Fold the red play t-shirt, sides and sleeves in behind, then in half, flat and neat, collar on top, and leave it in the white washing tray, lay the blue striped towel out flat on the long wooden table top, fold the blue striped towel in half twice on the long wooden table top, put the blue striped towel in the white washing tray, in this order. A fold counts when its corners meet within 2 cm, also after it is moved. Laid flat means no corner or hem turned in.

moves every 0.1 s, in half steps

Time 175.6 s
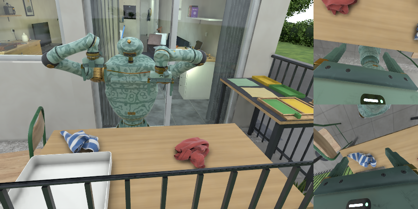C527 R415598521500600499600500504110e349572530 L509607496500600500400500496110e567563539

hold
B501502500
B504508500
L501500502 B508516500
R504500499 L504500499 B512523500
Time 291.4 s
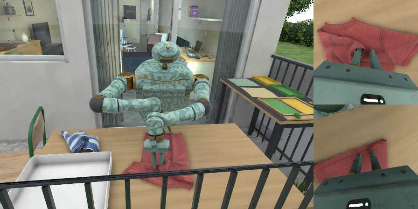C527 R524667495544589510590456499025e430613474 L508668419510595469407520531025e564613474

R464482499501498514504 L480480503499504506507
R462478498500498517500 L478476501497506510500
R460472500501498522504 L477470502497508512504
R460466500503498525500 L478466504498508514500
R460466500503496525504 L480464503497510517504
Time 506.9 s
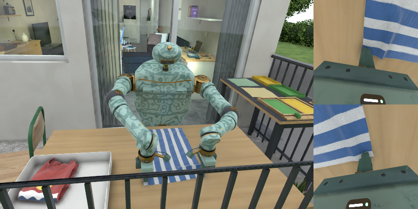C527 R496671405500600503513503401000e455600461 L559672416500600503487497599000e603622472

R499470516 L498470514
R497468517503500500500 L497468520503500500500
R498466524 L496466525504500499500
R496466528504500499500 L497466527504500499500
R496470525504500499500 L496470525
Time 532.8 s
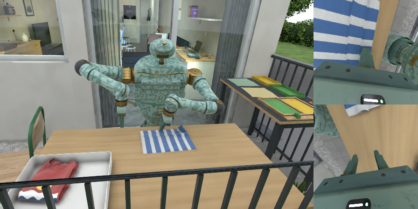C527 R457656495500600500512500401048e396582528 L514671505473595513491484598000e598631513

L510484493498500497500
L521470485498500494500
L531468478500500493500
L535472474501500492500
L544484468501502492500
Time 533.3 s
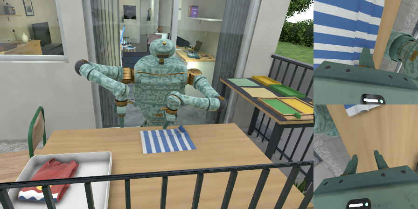C527 R457656495500600500512500401048e396582529 L519665501477597513490485598000e601624512

L551496465501502492500
L558502465503500490500
L561502465502500489500
L558502470500502490500
L550504481501502492500
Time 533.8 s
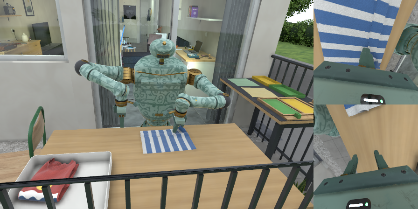C527 R457656495500600500512500401048e396582529 L535665491487598514490484598000e607620513

L541508492502500493500
L533510501502500493500
L527514503502500493500e510510507
L522518503501500494500
L518518504501500494500
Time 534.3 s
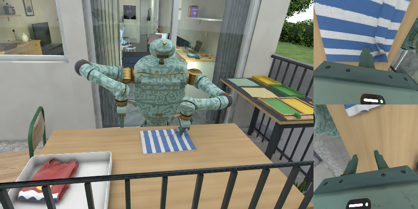C527 R457656495500600500512500401048e396582529 L543668490492598517490483598000e611622516

L512512506
L507506512500500497500
L504504519500500497500
L501502529500500497500
L500500534
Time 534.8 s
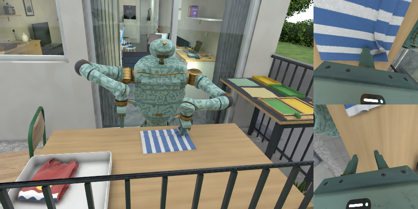C527 R457656495500600500512500401048e396582529 L545670494495598517489483598000e613622517

L499498536
L498498534499500498500
L495500534
L495500531497500500500
L497498520
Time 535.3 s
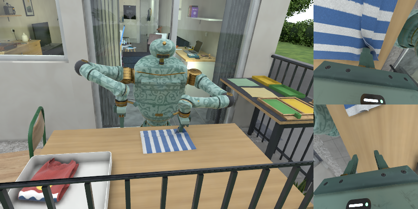C527 R456656495500600500512500401048e396582529 L545670502496599516489484598000e615621518

L499498508
hold
hold
L497500512
L494500522497500500500
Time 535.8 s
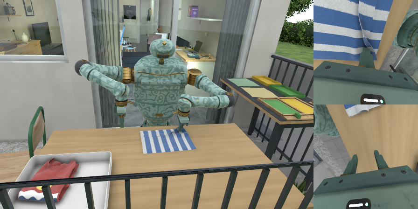C527 R457656495500600500512500401048e396582528 L544671505496599515489484598000e615621518

L494498522
L492498516
L490500510498500501500
L488500507500500503500
L484498505
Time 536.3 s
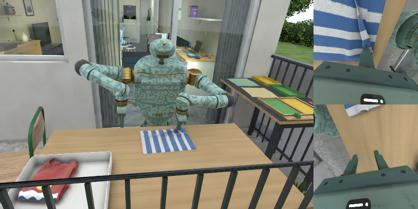C527 R457656495500600500512500401048e396582528 L541670508495599514489486598000e615621518

L480500503500500503500
L476500501499500506500
L476500501
L476500501501500504500
L476500501501500504500e485514496
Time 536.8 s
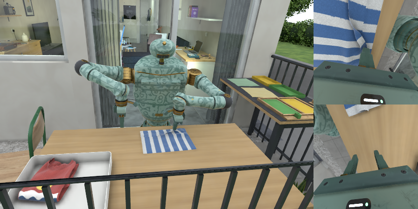C527 R456656495500600500512500401048e396582528 L535671508492599514490485598000e611623516

L476498501499500506500
L476498501
L474500499500500503500
L470500497500500503500
L470500497498500504500
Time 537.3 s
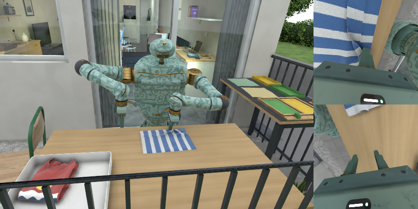C527 R457656495500600500512500401048e396581528 L527671508488598514490485598000e605625514

L470498497
L470498497498500504500
L470500497
L473500497500498503500
L473498497500498503500
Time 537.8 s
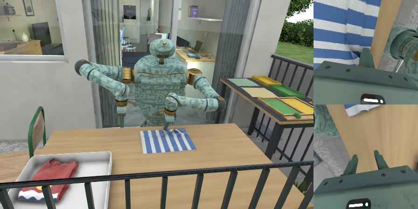C527 R457656495500600500512500401048e396581528 L521671507486598513490486598000e599626512

L476498498498500504500
L479498498
L484500499
L487500499
L493500500
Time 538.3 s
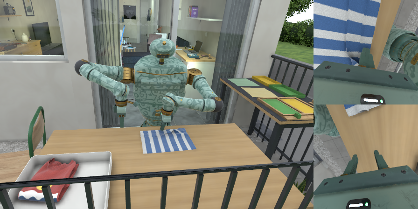C527 R457656495500600500512500401048e396581528 L515671506484598512490487599000e595626510

hold
hold
L501488494
L501478487499500498500
L501474482496500495500
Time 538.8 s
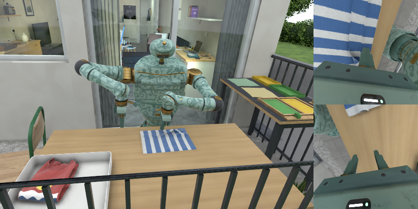C527 R457656495500600500512500401048e396581528 L515668504485598511490487599000e595624510

L502478479496500495500e488482491
L504488472498500494500e491490494
L511496467498500494500e493494498
L517498463498500494500
L523500463499500496500
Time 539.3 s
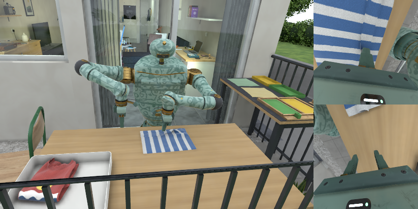C527 R457656495500600500512500401048e396581529 L517666497490599510490489599000e593621508

L524502468498500497500
L522504476498500497500
L521506487498500497500
L522510496498500497500
L522516499498500497500
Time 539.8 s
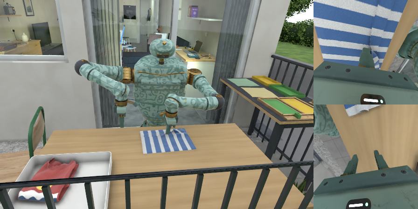C527 R457656495500600500512500401048e396581528 L524668491493599508489491599000e596621509

L520518500
L516516501499500498500
L511512502
L505506506497500500500
L501502514497500500500
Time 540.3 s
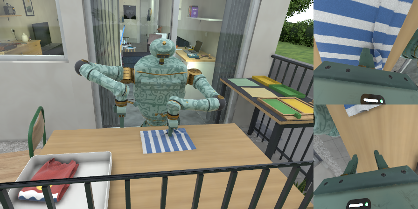C527 R457656495500600500512500401048e396581529 L527671491494600506489493599000e599623511

L498500521497500500500
L496500525
L493498525
L494498522
L491498522
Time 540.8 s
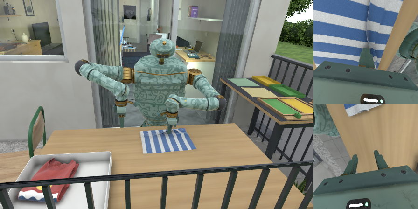C527 R457656495500600500512500401048e396581528 L526672497494600505489494599000e599623511

L491498522
L490498520
L490500517
L488500514
L486498508
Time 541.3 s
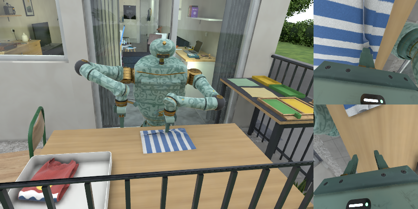C527 R457656495500600500512500401048e396581528 L523672502494600505489494599000e598623510

L485498503
L484498502e485506496
L480498500
L477498499
L476498501
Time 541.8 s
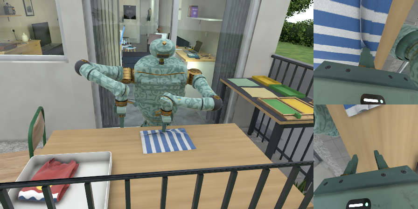C527 R457656495500600500512500401048e396582528 L517671502495600506489494599000e593623509

L477500499
L477500499
L480498500
L484498502
L488500501
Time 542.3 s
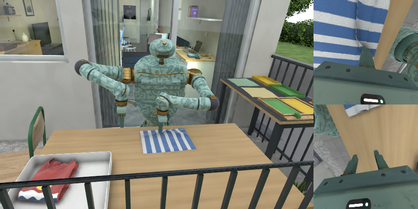C527 R456656495500600500512500401048e396581528 L512671502495600506489494599000e587623507

L493500500
hold
hold
hold
L500488500
L499478496
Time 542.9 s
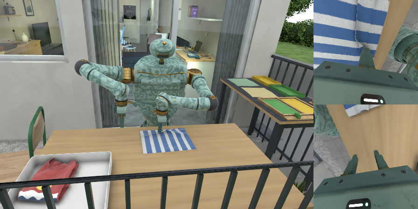C527 R457656495500600500512500401048e396582528 L511671501494600506489494599000e586622507

L501476492
L501478487
L499486476
L497496462
L495500456e487508499
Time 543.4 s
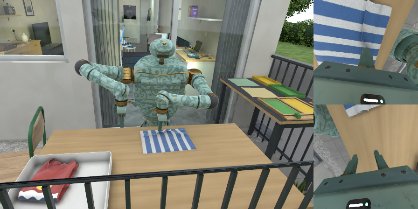C527 R456656495500600500512500401048e396582528 L511666496494600506489494599000e585619506

L495500459e484510499
L494504472
L495510484
L498514491497500500500
L498518494
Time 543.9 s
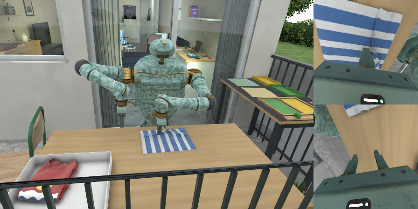C527 R457656495500600500512500401048e396582528 L510668489494600506489494599000e582621506

L498518497
L497514500
L496508508
L495502516
L493500525
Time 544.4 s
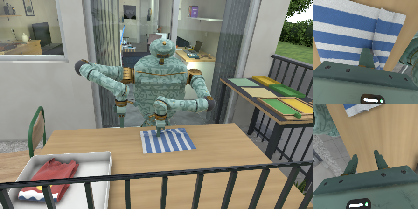C527 R457656495500600500512500401048e396582529 L509672490495600505489495599000e582624507

L494498529
L495498526
L495498521
L494500519
L494498519
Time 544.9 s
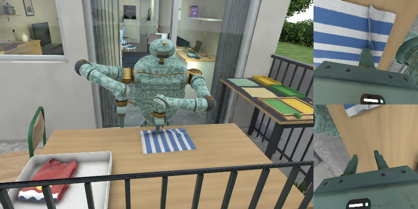C527 R457656495500600500512500401048e396582528 L508672495495600505489495599000e582623507

L493498520
L493498518
L493498518
L495498516
L493498518
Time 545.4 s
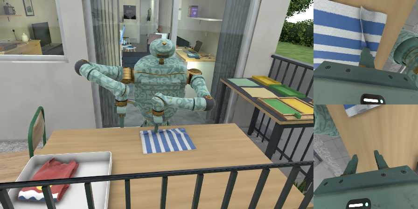C527 R457656495500600500512500401048e396582528 L506671500495600505489495599000e581623506

L492498516
L492498516
L492498516
L492498513
L495498511
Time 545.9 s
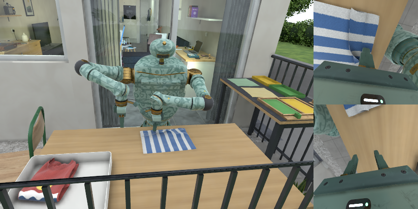C527 R457656495500600500512500401048e396582528 L504671504495600505489495599000e579622506

hold
hold
hold
L504488495
L506478488499500498500
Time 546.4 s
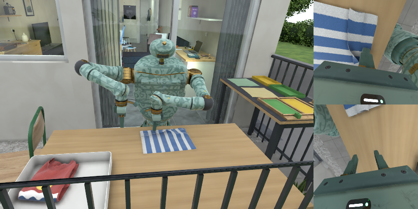C527 R456656495500600500512500401048e396582528 L504670504495600505489495599000e579621506

L509476481e502486499
L509480476498500497500e502490499
L512488466496500498500
L511496457495500496500
L512498452495500496500
